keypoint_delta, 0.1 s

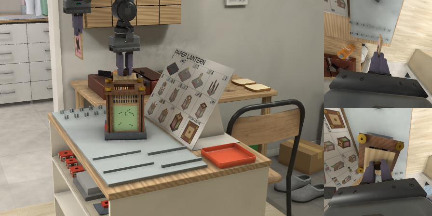R -123 367 1536, 0 100 0, -89 0 -46, 20. L -317 269 1762, 0 100 0, -90 0 -43, 4. Base. Camera 1362, 0 31 95, 100 -2 0

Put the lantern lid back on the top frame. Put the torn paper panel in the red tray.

R500507500482499491518499509 L500500500504500502496500498 B500500500
